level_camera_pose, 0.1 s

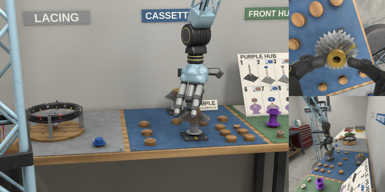R 181 377 1328, -1 100 0, -38 0 -92, 44, tips 0 -35 158, 30 125 157, 0 32 160, -30 125 157. Base. Camera 489, 0 24 97, 100 2 0
R545594582499600500462500408044t500500500i500500500m500500500r500500500 B500500500

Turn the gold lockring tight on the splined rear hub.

R545594582499600500458499409037t500504500i500500501m500494500
